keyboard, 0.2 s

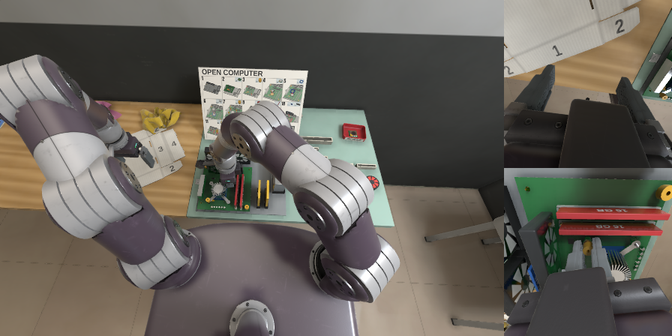R -85 763 359, 0 100 -1, 15 -1 -99, 15. L -400 655 383, 0 100 1, 100 0 -5, 94. Base. Camera 807, 0 88 48, 100 0 0

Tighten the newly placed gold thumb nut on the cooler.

R> e24 x15
